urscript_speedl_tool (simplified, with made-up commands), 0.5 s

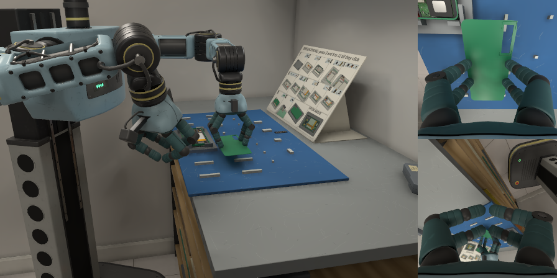R -80 262 637, 15 94 31, -91 0 42, 4, tips 19 -10 109, 19 10 109, -19 9 109, -19 -10 109. L 56 338 943, 1 100 -1, 98 -1 20, 51, tips 19 35 131, 19 -32 131, -19 -33 131, -19 35 131. Base. Camera 401, 0 33 94, 100 1 0

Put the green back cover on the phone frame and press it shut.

right: speedl(in_tool([0.000, 0.000, 0.000, 0.00, 0.00, 0.00]), a=5)
right: rq_move(246)
right: set_thumb([0.000, 0.000, 0.000])
right: set_index([0.000, 0.000, 0.000])
right: set_middle([0.000, 0.000, 0.000])
right: set_ring([0.000, 0.000, 0.000])
left: speedl(in_tool([0.199, -0.105, -0.004, -0.01, -0.01, -0.02]), a=5)
left: rq_move(171)
left: set_thumb([0.000, 0.000, 0.000])
left: set_index([0.000, 0.000, 0.000])
left: set_middle([0.000, 0.000, 0.000])
left: set_ring([0.000, 0.000, 0.000])
set_base([0.000, 0.000, 0.000])
